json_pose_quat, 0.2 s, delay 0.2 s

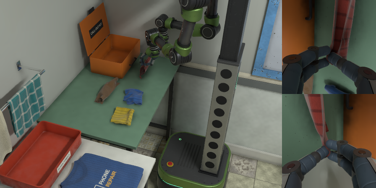R 438 -290 108, 52 -3 -86, 86 2 52, 0, tips 0 -8 144, 12 4 146, -12 3 146. L 436 -78 107, 52 0 -85, -85 0 -52, 0, tips 0 6 142, 12 -6 144, -12 -5 144. Base. Camera -241 1843 1401, 27 -75 -60, -94 -35 1
{"right": {"position": [0.438, -0.290, 0.108], "rotation": [0.201, 0.678, 0.684, 0.179], "gripper": 0.000, "thumb": [0.000, -0.008, 0.144], "index": [0.012, 0.004, 0.146], "middle": [-0.012, 0.003, 0.146]}, "left": {"position": [0.436, -0.078, 0.107], "rotation": [0.191, -0.681, 0.681, -0.190], "gripper": 0.000, "thumb": [0.000, 0.006, 0.142], "index": [0.012, -0.006, 0.144], "middle": [-0.012, -0.005, 0.144]}, "base": [0.000, 0.000, 0.000]}

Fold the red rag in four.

{"right": {"position": [0.405, -0.289, 0.089], "rotation": [0.200, 0.678, 0.685, 0.177], "thumb": [0.000, 0.010, 0.135], "index": [0.012, -0.011, 0.139], "middle": [-0.012, -0.011, 0.138]}, "left": {"position": [0.404, -0.078, 0.088], "rotation": [0.187, -0.682, 0.682, -0.188], "thumb": [0.000, -0.007, 0.136], "index": [0.012, 0.005, 0.140], "middle": [-0.012, 0.006, 0.139]}}
